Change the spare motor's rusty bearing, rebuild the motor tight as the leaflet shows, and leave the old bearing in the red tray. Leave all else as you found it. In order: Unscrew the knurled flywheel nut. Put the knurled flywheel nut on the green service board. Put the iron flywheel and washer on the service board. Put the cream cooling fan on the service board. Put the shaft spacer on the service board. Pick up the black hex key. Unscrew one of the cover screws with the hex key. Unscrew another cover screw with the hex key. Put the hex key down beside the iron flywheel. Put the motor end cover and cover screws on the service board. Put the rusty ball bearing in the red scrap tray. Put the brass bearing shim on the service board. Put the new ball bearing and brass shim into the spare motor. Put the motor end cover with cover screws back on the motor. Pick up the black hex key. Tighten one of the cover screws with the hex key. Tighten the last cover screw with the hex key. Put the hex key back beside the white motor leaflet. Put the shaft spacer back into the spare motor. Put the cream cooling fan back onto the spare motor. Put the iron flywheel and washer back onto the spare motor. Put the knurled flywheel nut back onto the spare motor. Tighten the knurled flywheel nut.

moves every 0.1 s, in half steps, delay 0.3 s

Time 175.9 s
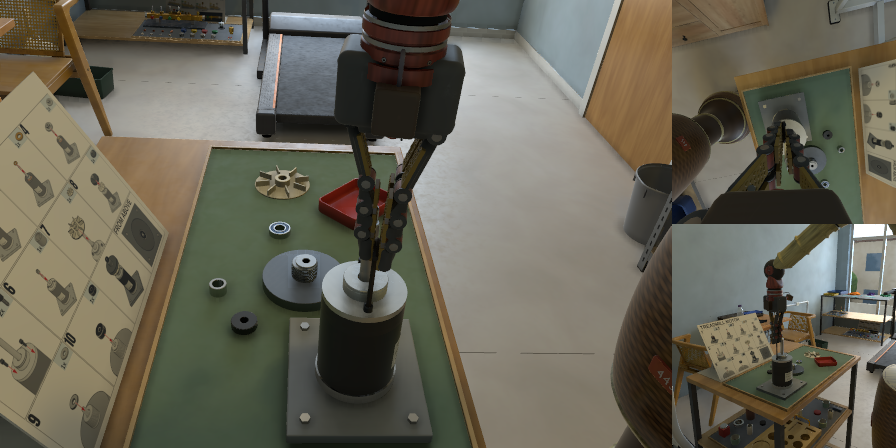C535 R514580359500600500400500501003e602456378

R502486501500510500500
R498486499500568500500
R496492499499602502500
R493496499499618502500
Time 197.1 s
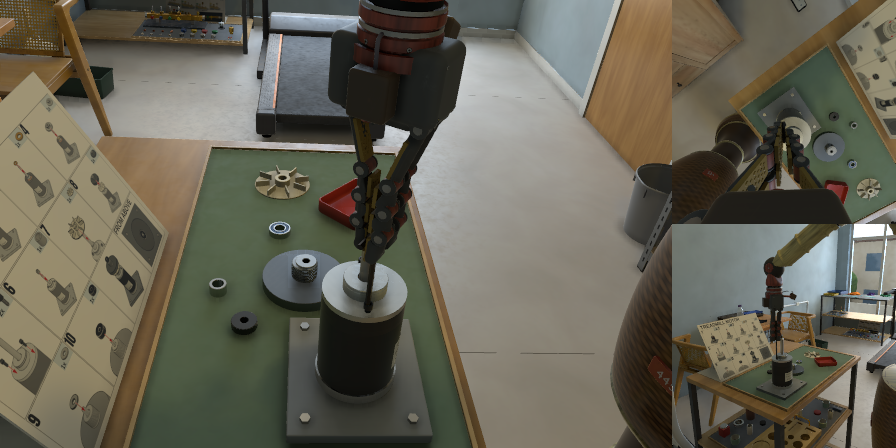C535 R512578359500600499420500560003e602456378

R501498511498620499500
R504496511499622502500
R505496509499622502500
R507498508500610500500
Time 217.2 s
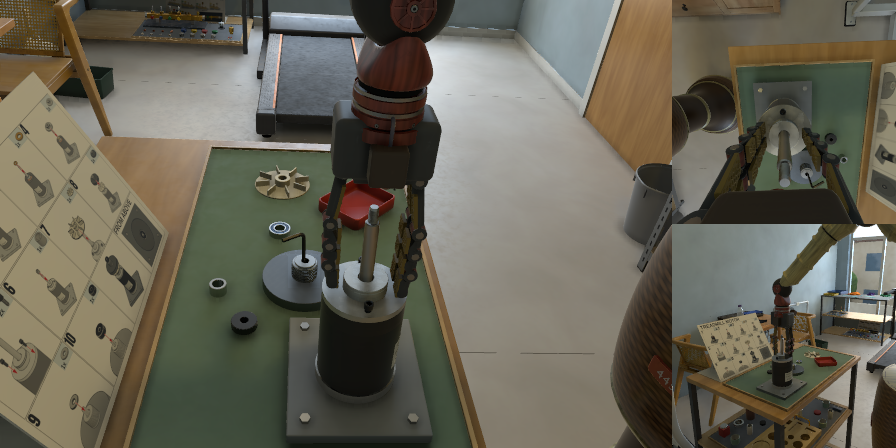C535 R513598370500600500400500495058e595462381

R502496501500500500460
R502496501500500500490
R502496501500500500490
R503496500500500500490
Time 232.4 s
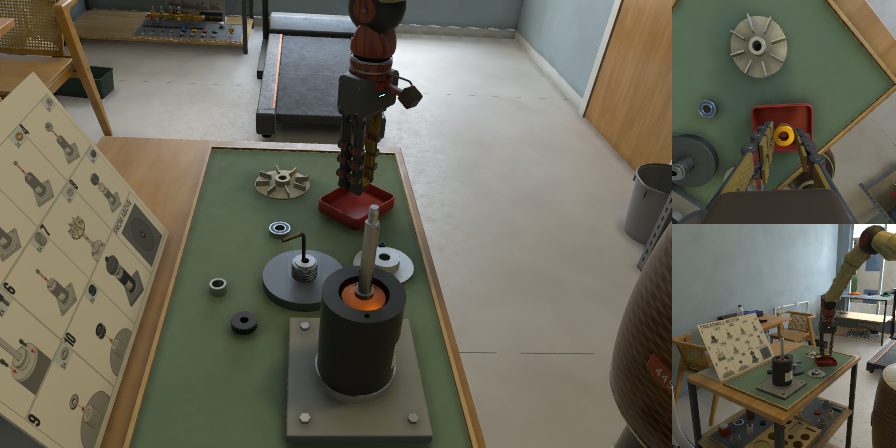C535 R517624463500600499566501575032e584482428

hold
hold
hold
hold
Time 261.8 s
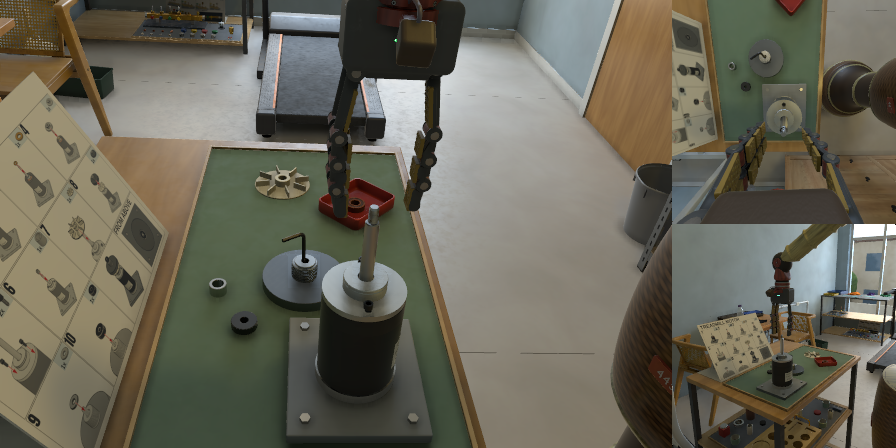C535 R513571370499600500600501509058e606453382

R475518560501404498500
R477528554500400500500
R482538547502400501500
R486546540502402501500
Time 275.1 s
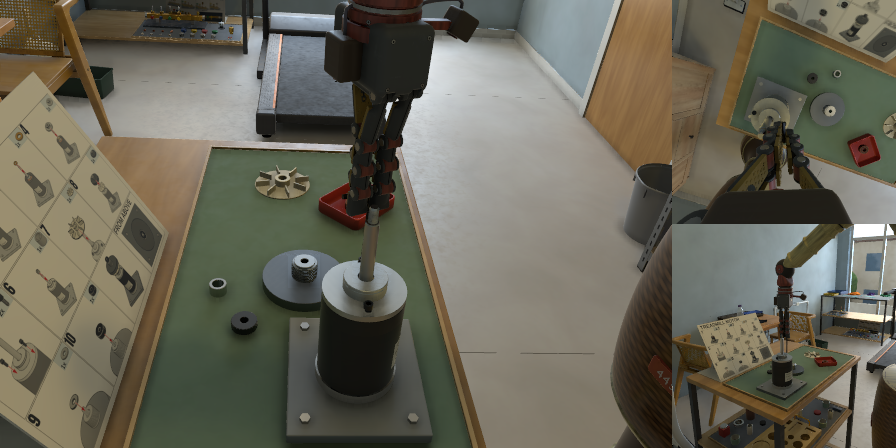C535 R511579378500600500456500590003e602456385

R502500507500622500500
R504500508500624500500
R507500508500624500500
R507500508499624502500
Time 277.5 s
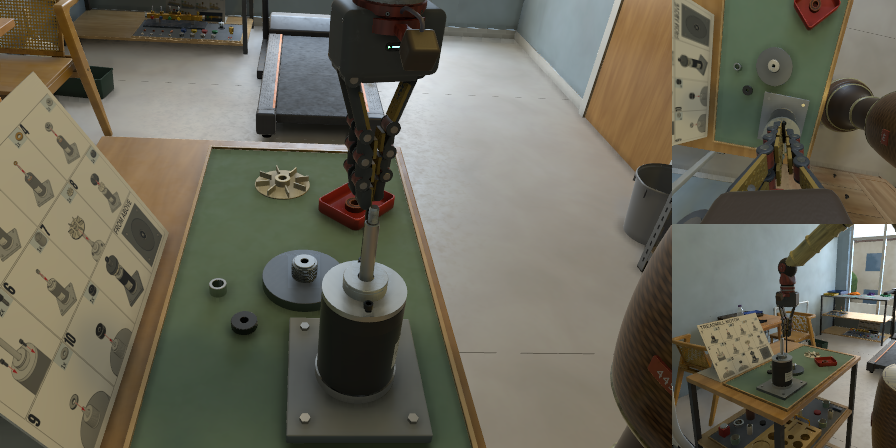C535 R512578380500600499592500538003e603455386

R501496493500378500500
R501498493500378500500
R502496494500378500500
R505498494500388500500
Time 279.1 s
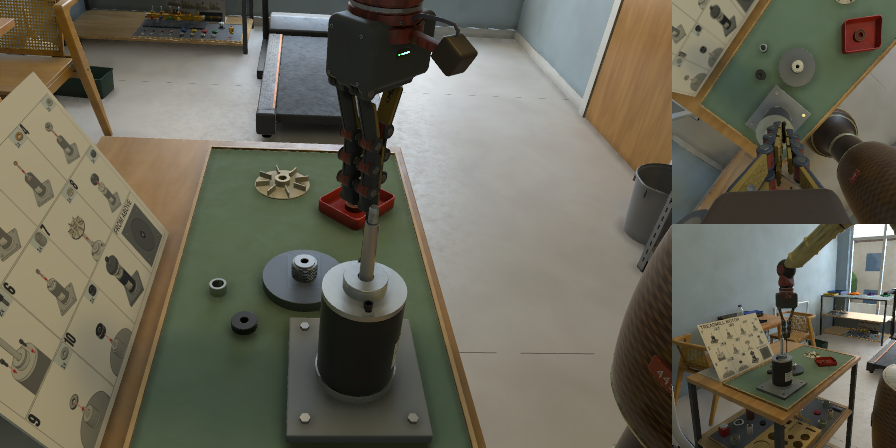C535 R512579380500600500579500562003e602456386

R510500500500622500500
R510500498500622500500
R510500498500624500500
R508498496498612499500
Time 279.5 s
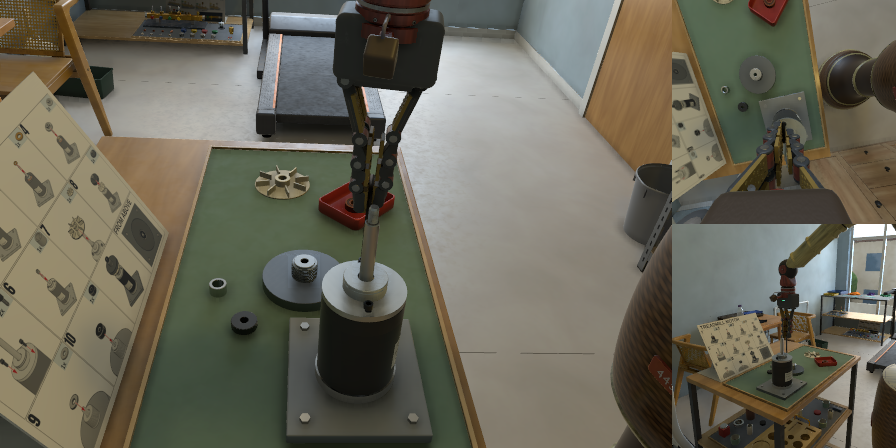C535 R513579380500600500597500476003e603455386

R506492499498556499500
R502486501500490500500
R500486503500432500500
R499490504500396500500
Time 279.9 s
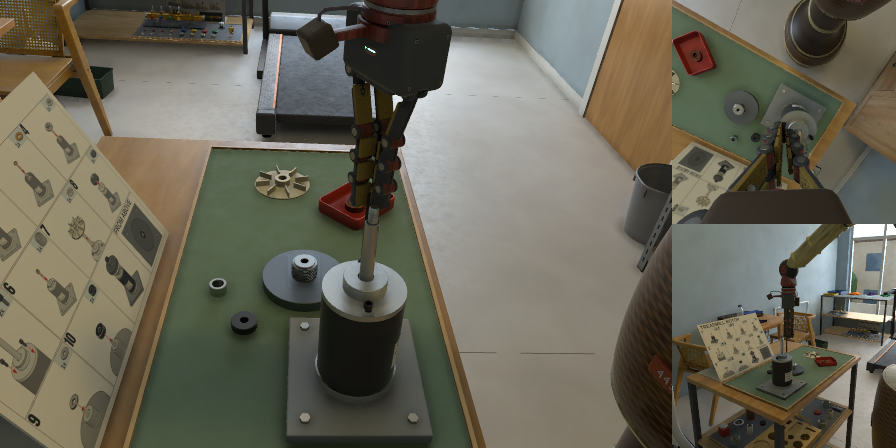C535 R514579380500600500550500413003e604455386

R496496505500382500500
R493498505500378500500
R494498501500378500500
R496498499502378501500
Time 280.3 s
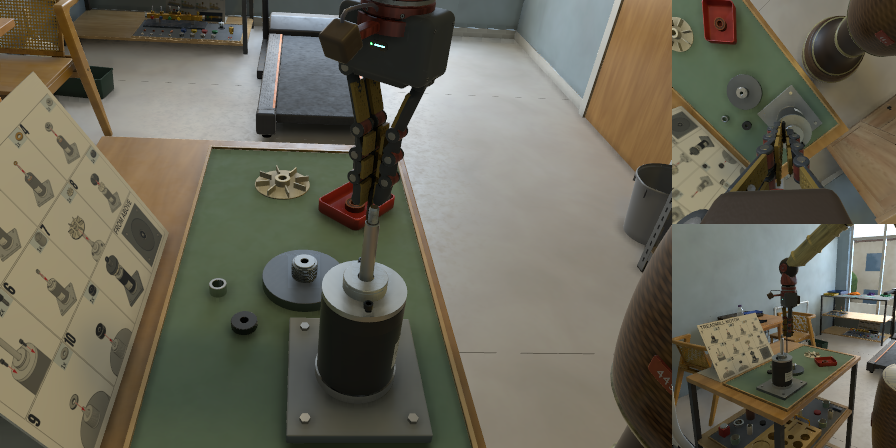C535 R514578380500600500588500452003e604454386

R497496497502378501500
R497496497500378500500
R497496495500380500500
R498498493500380500500
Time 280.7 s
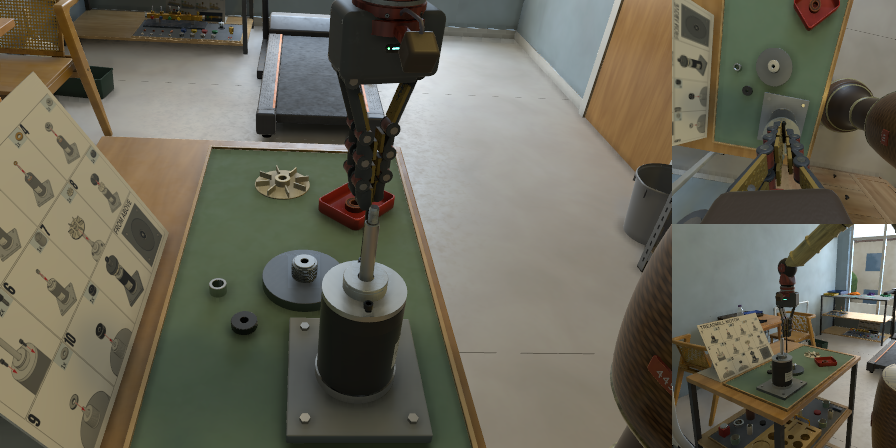C535 R512578380500600500592500539003e603455386

R501496493500378500500
R502496494500378500500
R502496494500378500500
R505498494500388500500
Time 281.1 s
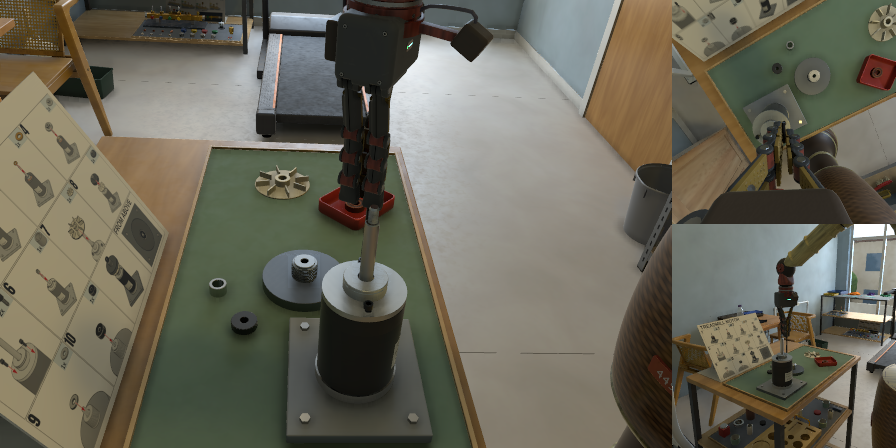C535 R511578379500600500528500596003e602455386

R503504497500444500500
R503510500499502502500
R502508501499518502500
hold
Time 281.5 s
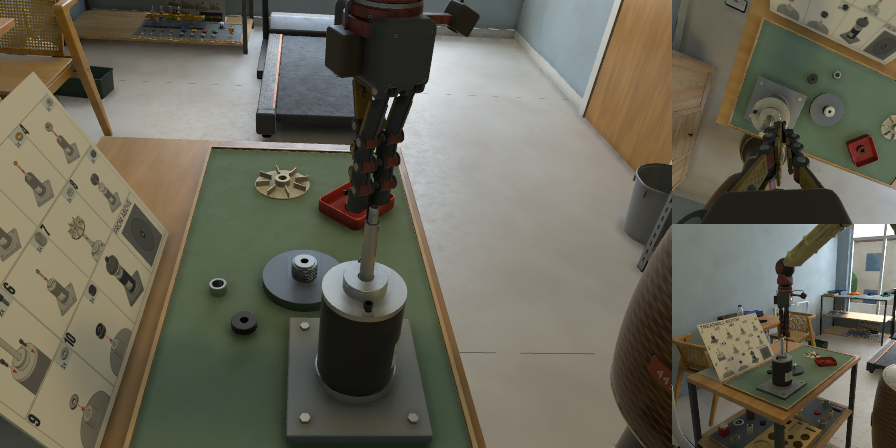C535 R511578378500600500454500589003e602455385

R502500501500502500500
hold
R502500501500510500500
R502500504500550500500
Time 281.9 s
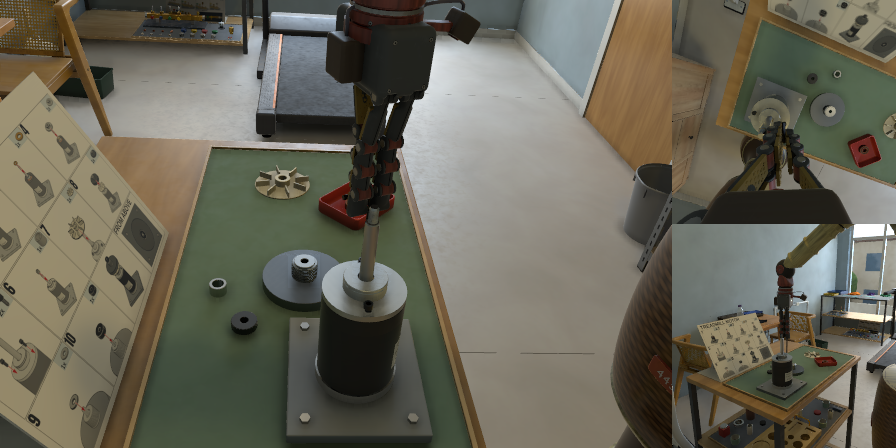C535 R511579378500600500456500590003e602456385

R501500506500594500500
R502500507500618500500
R504500508500624500500
R507500508499624502500
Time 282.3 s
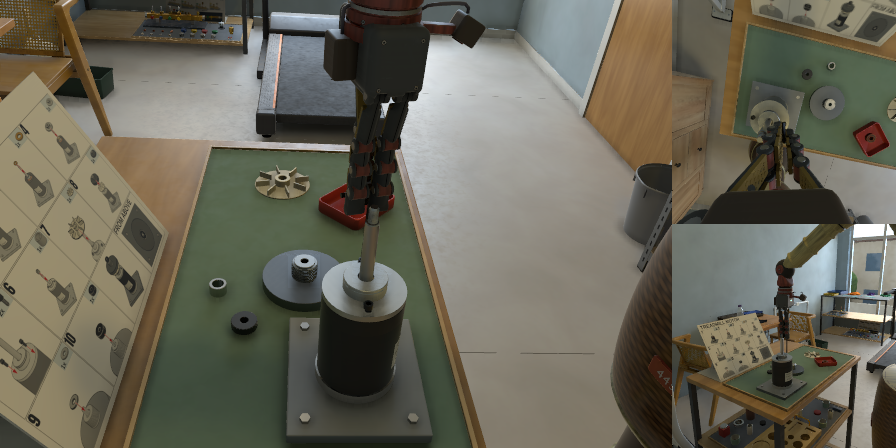C535 R511579378500600500479500598003e601456385

R508500506499624502500
R509500505500624500500
R509500505498624499500
R510500503498624499500
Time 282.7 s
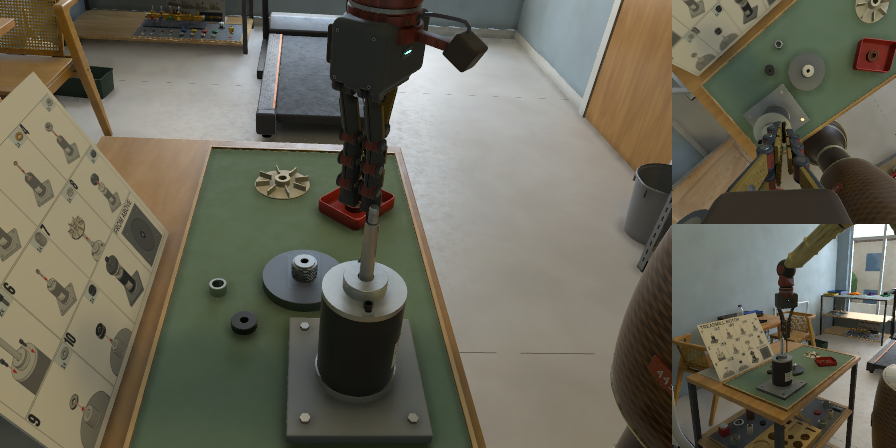C535 R511579379500600500554500584003e602456386

R512500502500624500500
R511500499500624500500
R510500498498624499500
R508500496498624499500
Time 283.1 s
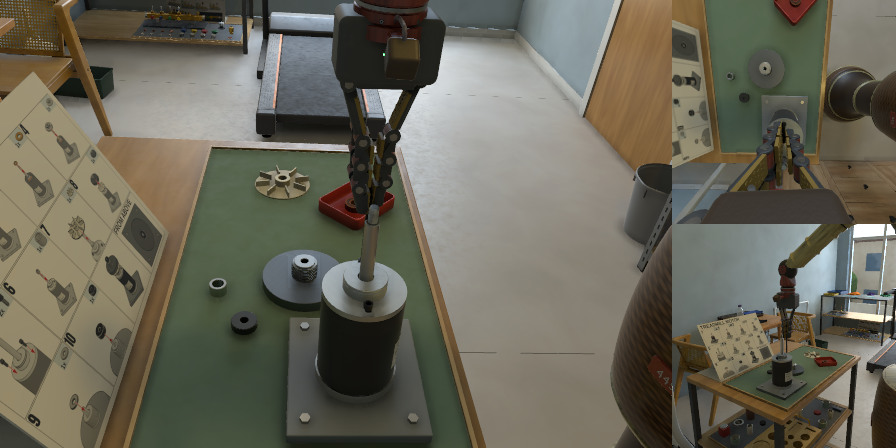C535 R513579380500600500600500499003e603455386

R508498496498612499500
R505492497500556500500
R503486500500490500500
R500486503500432500500
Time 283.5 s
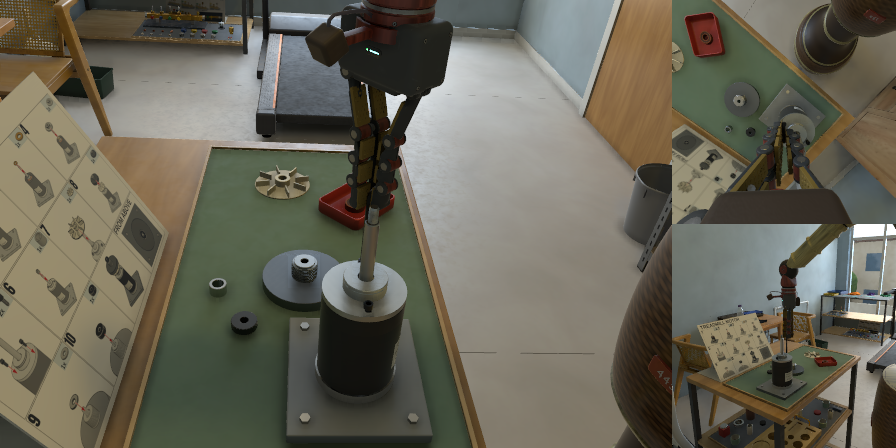C535 R514579380500600500562500421003e604455386

R498490506500396500500
R495496506500382500500
R495498503500380500500
R494498501500378500500
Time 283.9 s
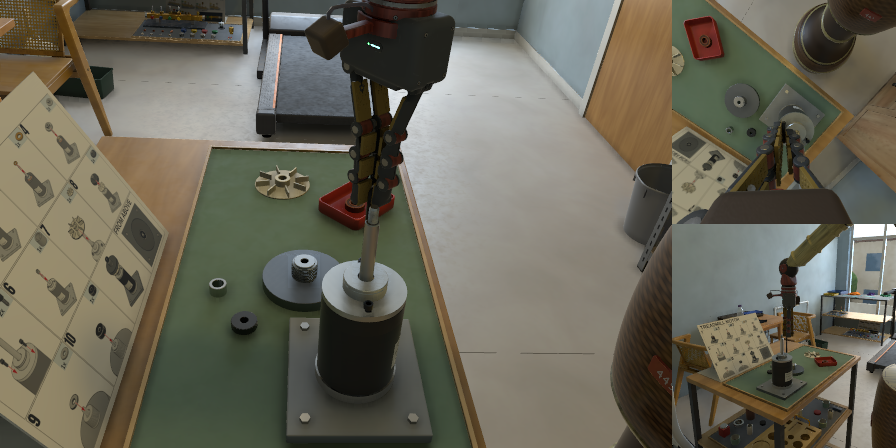C535 R514578380500600500575500434003e605454386

R496498499500378500500
R497496497500378500500
R497496497500378500500
R497496495502378501500
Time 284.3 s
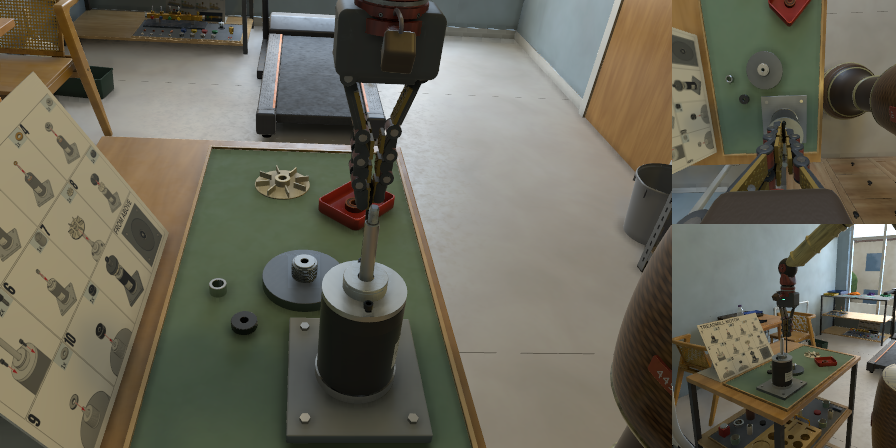C535 R512578380500600500599500517003e603455386

R498498493502378501500
R501498493500378500500
R502496494500378500500
R502496494500378500500
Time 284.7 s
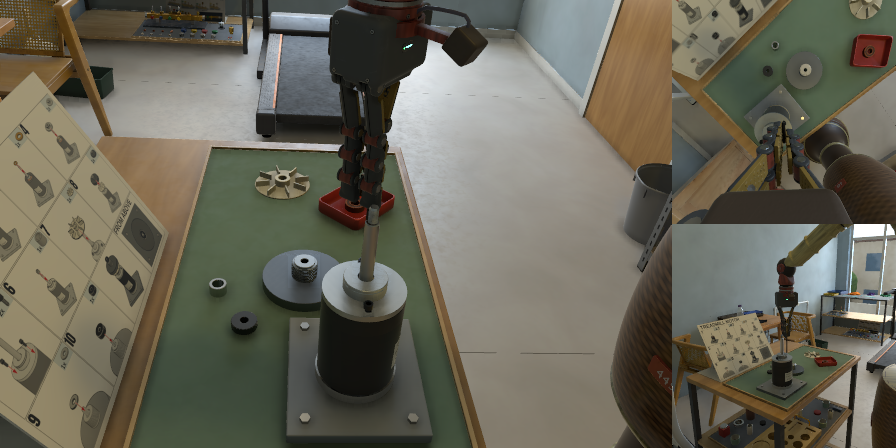C535 R511578380500600500558500582003e602455386

R505498494500390500500
R504504498500446500500
R502508501500510500500
R499506504500568500500
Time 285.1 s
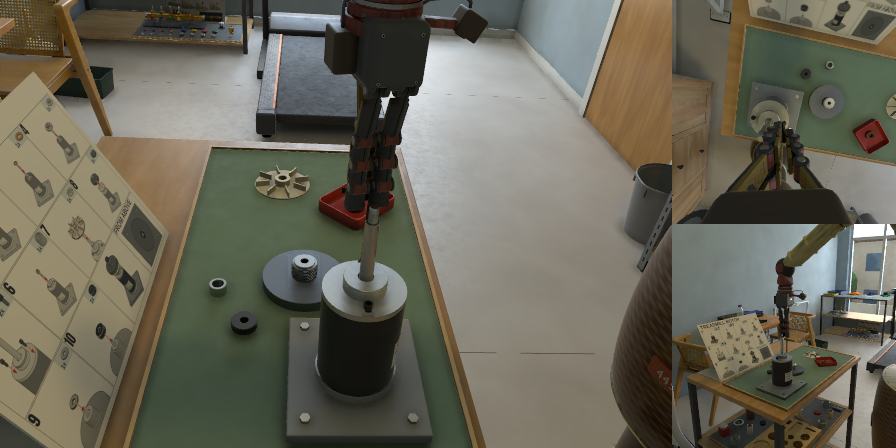C535 R511578378500600500462500593003e602455385

R501504506500604500500
R502500507499618502500
R504500508499622502500
R507500508499624502500
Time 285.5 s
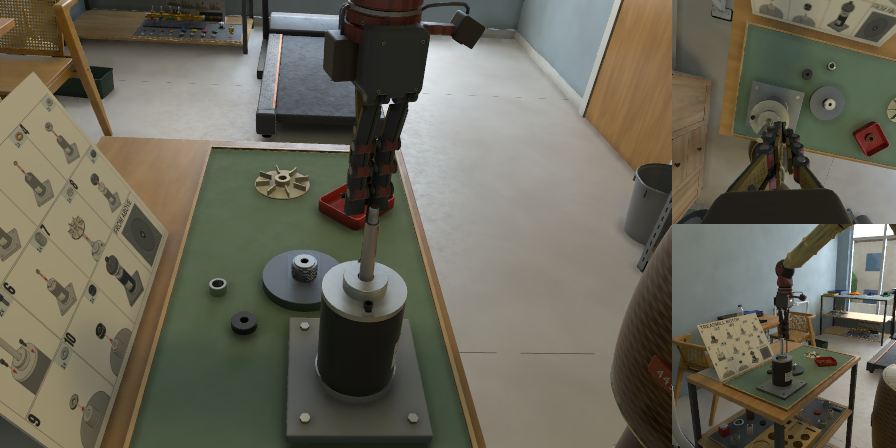C535 R511579378500600500469500595003e601456385

R507500508500624500500
R508500506498622499500
R509500505498622499500
R510500503500624500500
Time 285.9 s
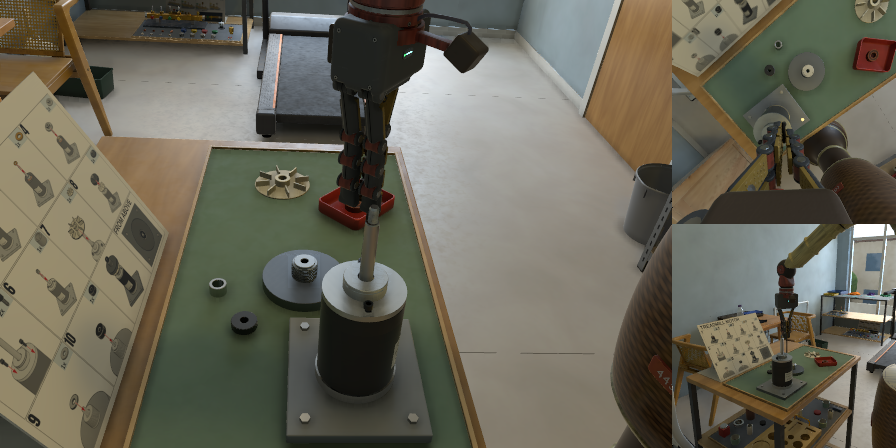C535 R511579379500600500554500584003e602456386

R510500500500624500500
R511500499500622500500
R510500498500622500500
R509500495498624499500
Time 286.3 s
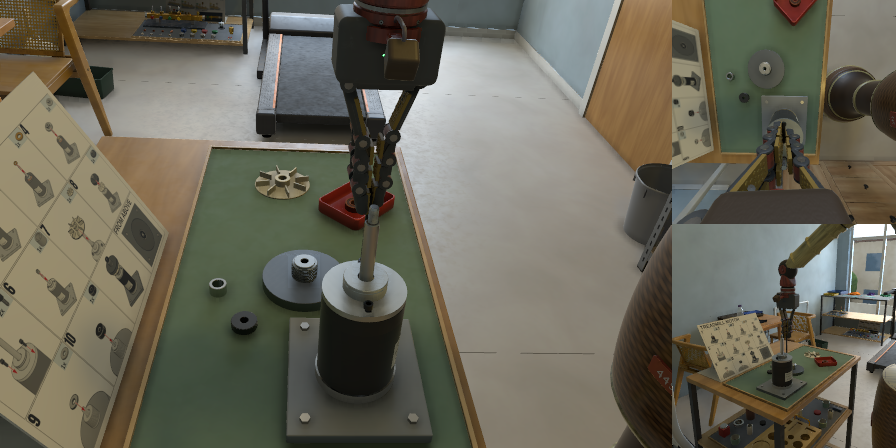C535 R513580380500600500600500499003e603455386

R508498496498612499500
R507492498500556500500
R503486500500490500500
R500486503500432500500
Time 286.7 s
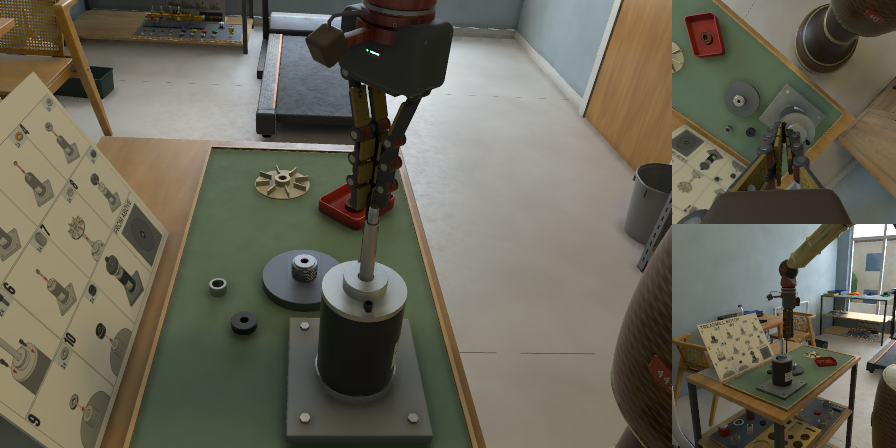C535 R514580380500600500562500421003e604455386

R498490506500396500500
R495496506500380500500
R492498504500378500500
R494498501500378500500
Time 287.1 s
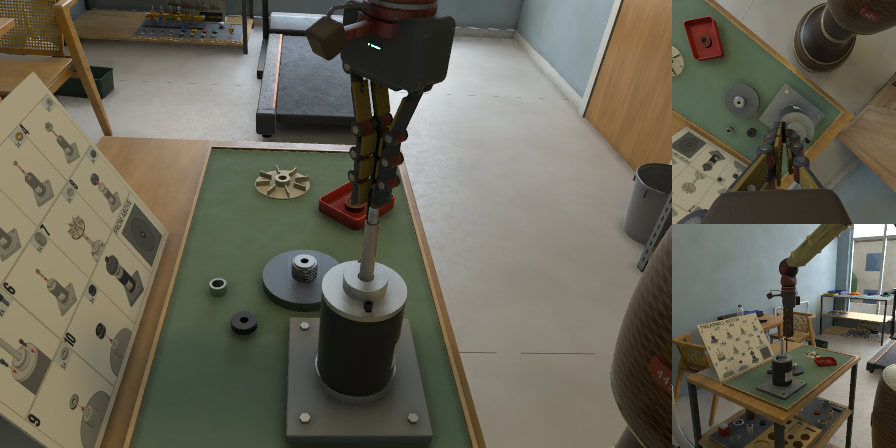C535 R514578380500600500575500434003e605454386

R496498499500380500500
R497496497500380500500
R497496497502378501500
R498496496502378501500
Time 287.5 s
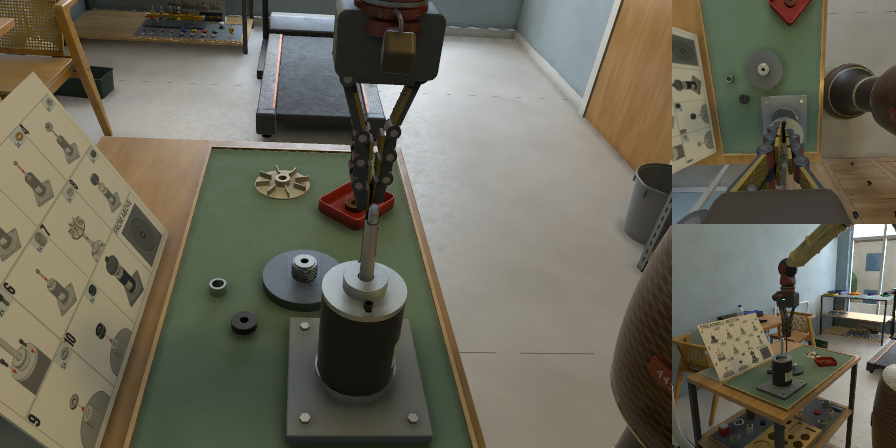C535 R512578380500600500599500517003e603455386

R499496494500378500500
R501496493500378500500
R501498493500378500500
R503498493500378500500
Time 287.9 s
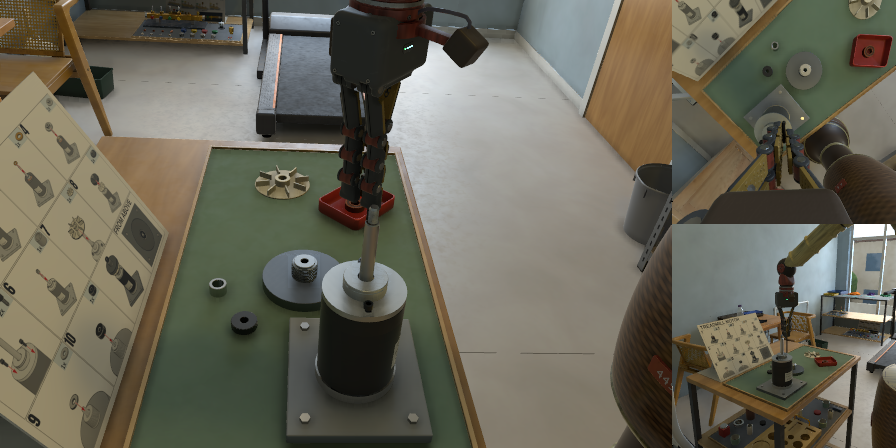C535 R512578379500600500549500587003e603455386

R505498494500390500500
R503502497500444500500
R502508501500502500500
R502508501500518500500
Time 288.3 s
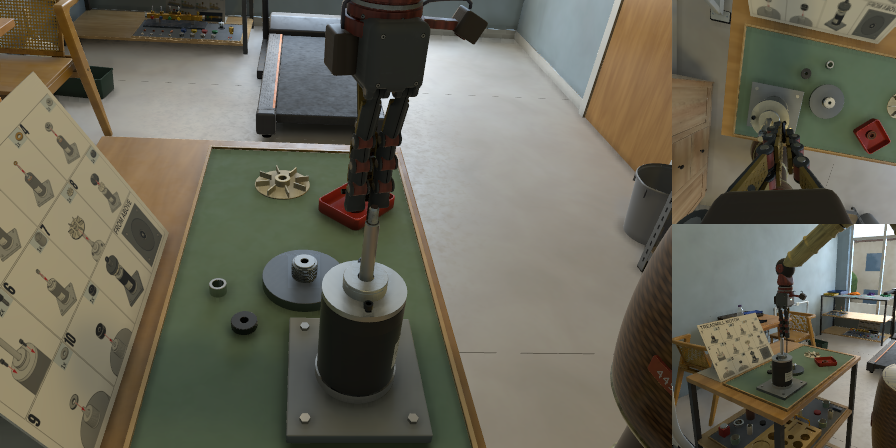C535 R511578378500600500463500593003e602455385

hold
hold
R502500504499550502500
R501500506499602502500
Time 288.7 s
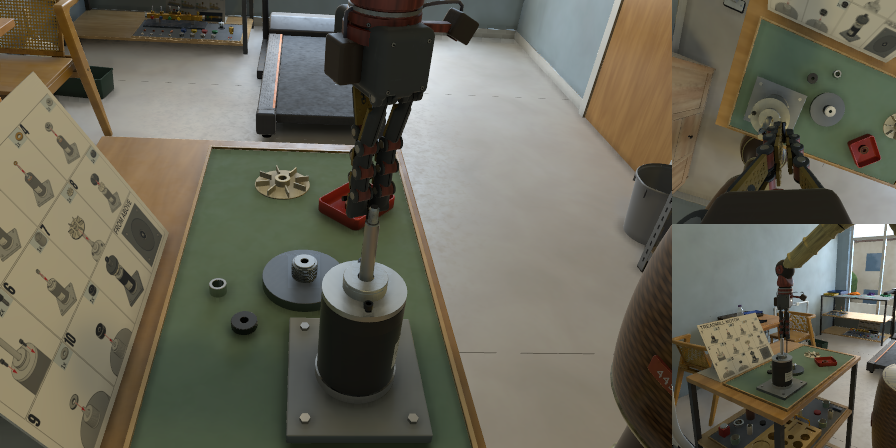C535 R511580378500600500456500590003e601456385

R502500507500622500500
R504500508498622499500
R507500508498624499500
R508500506500624500500
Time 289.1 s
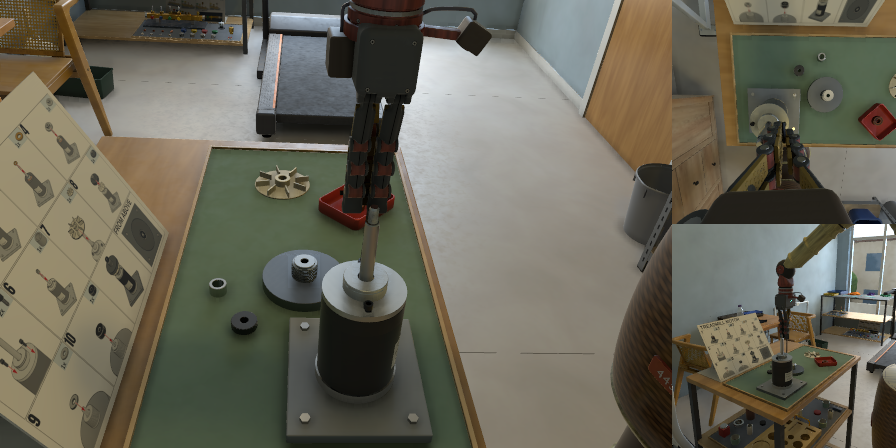C535 R511580379500600500501500600003e602456385

R509500505500624500500
R509500505500624500500
R510500503498624499500
R512500502498624499500
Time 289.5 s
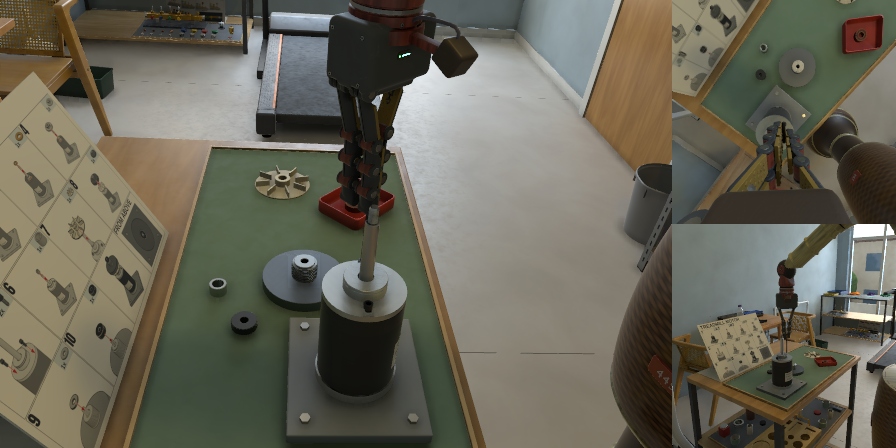C535 R512580380500600500578500562003e602456386

R511500499500624500500
R510500498500624500500
R509500495498624499500
R508498496498612499500
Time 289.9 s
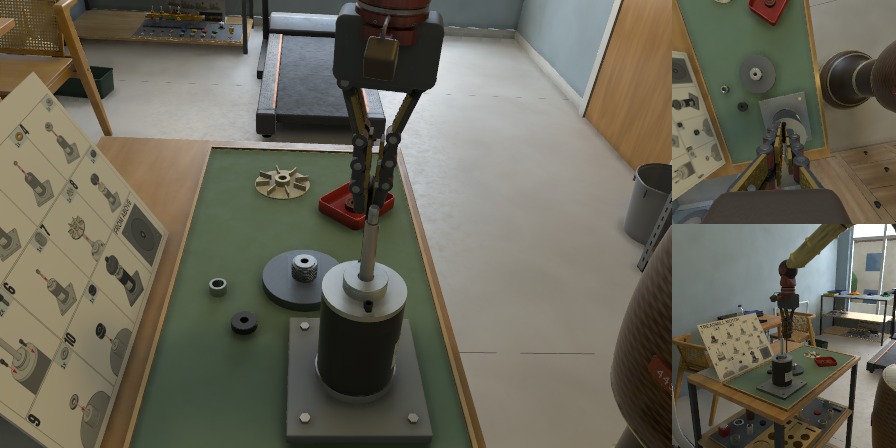C535 R513580380500600500599500488003e603455386

R505492497498556499500
R503486500500490500500
R500486503500432500500
R498490506500398500500
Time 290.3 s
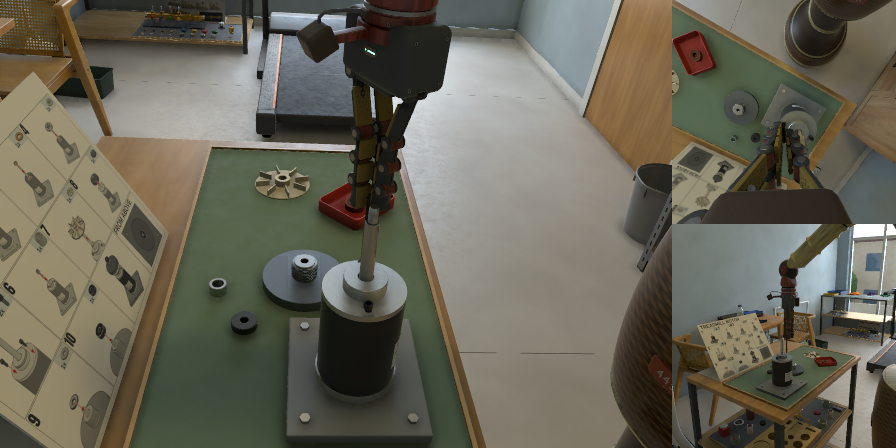C535 R514580380500600500555500416003e604455386

R495496506500382500500
R495498503500378500500
R494498501500378500500
R496496499500378500500
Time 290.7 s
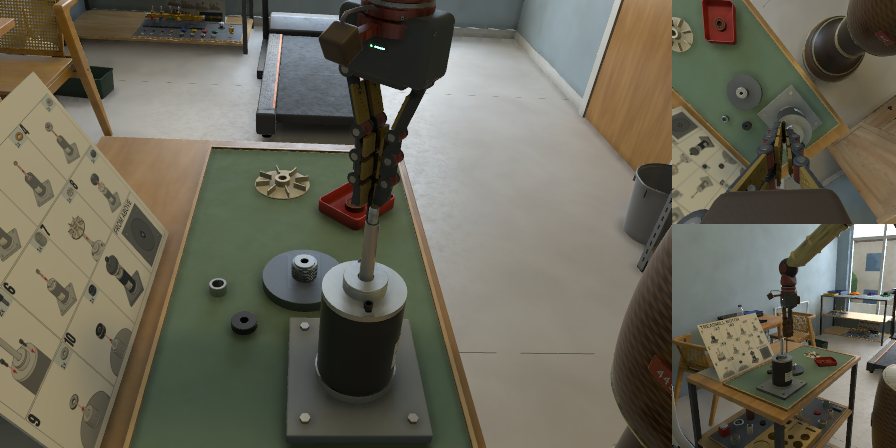C535 R514578380500600500582500442003e604454386

R496496499500378500500
R497498497500378500500
R497498495500378500500
R498496493499380502500
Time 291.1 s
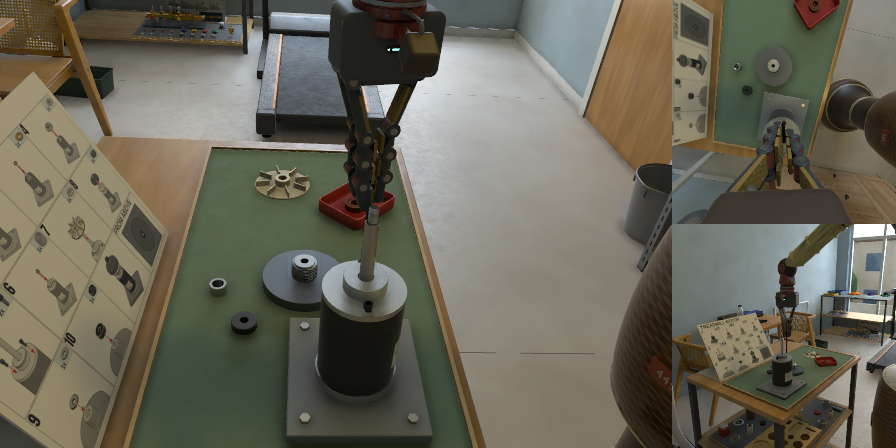C535 R512578380500600500596500528003e603455386

R501496493500380503500
R502496494502378501500
R505496494502378501500
R503498493500388500500
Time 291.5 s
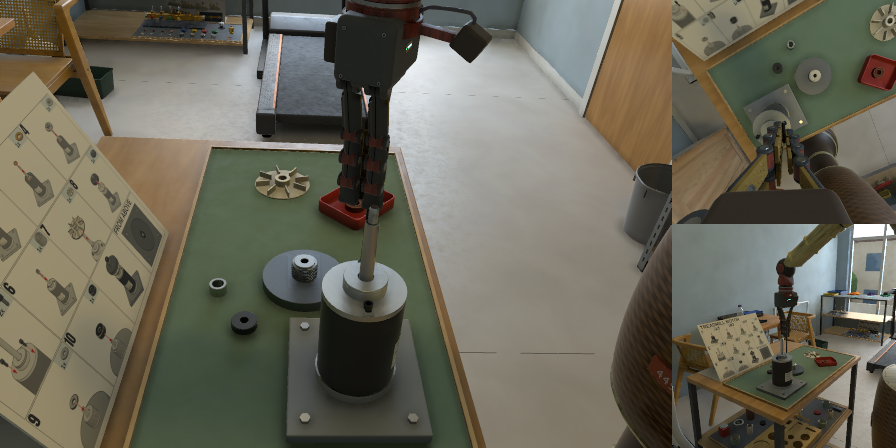C535 R511578379500600499538500592003e602455386

R503504497500444500500
R502510501500510500500
R501506506500568500500
R501502506500604500500
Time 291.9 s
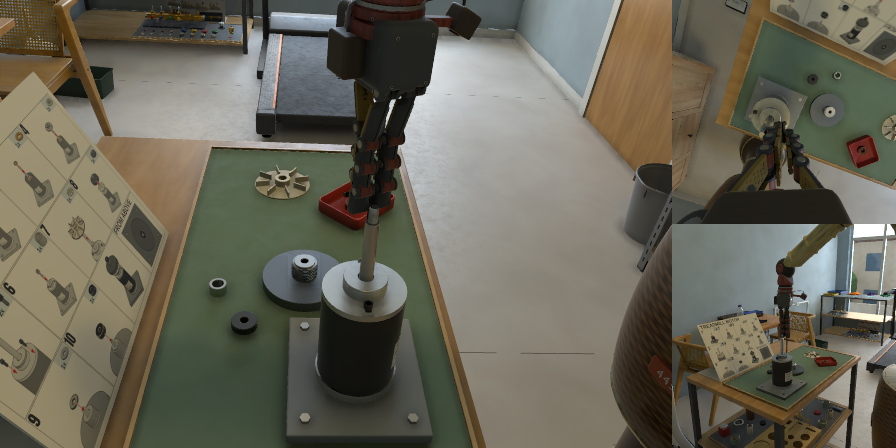C535 R512578377500600500449500586003e602455385

R502500507498620499500
R504500508499622502500
R507500508499622502500
R508500506500622500500
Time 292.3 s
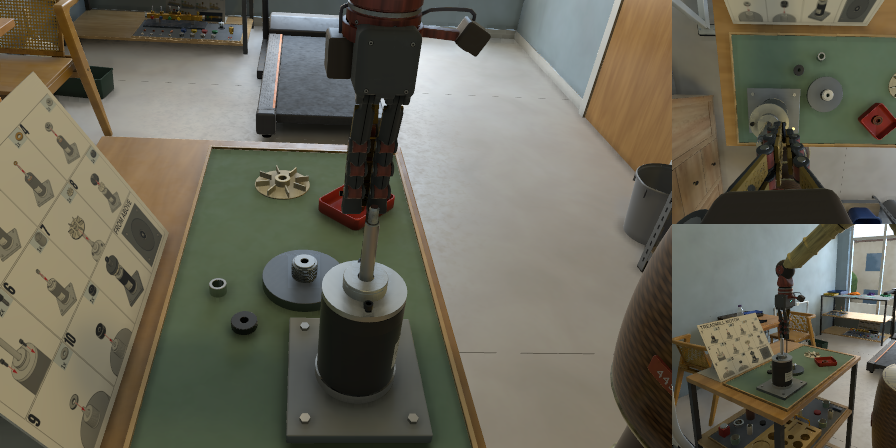C535 R511580378500600500490500599003e601456385

R508500506498624499500
R509500505498624499500
R510500503500622500500
R510500500500622500500
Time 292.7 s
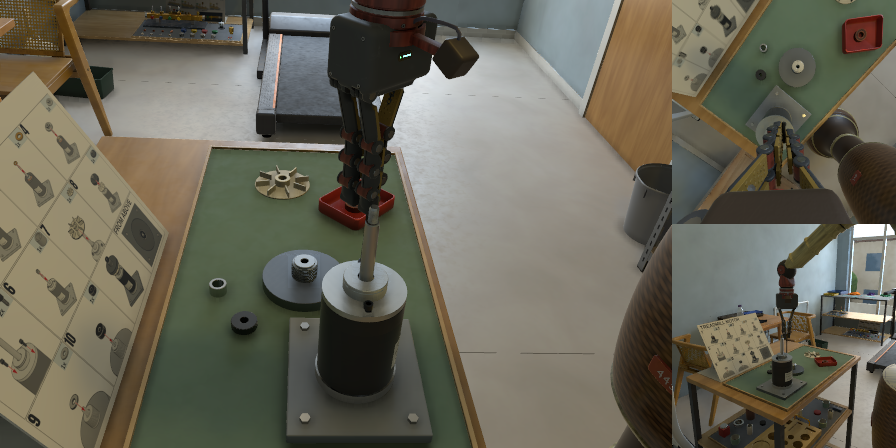C535 R512580380500600500579500562003e602456386

R511500499500622500500
R510500498498622499500
R509500495498622499500
R508498496498612499500
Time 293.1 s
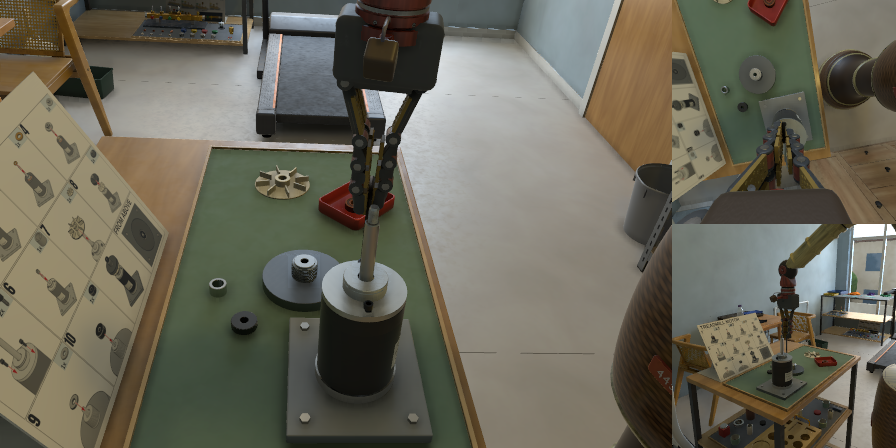C535 R513580380500600500599500487003e603455386

R507492498500556500500
R503486500500490500500
R500486503500432500500
R498490506500396500500
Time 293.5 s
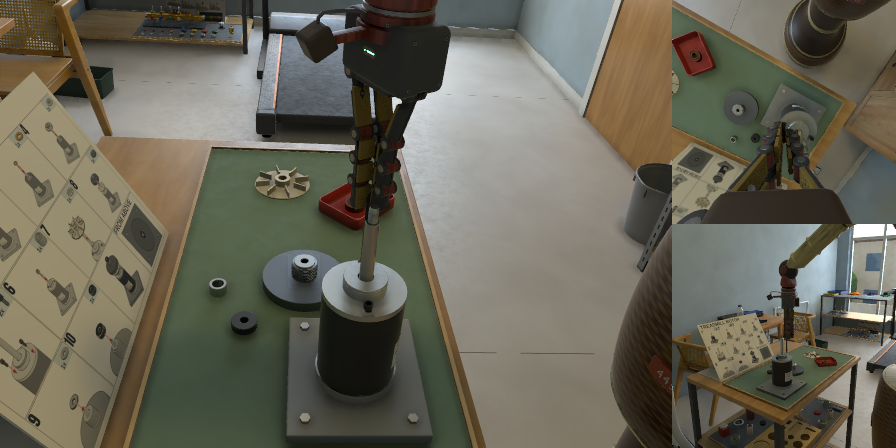C535 R514580380500600500554500416003e604455386

R496496505500380500500
R495496503500378500500
R494498501500378500500
R494498501500378500500
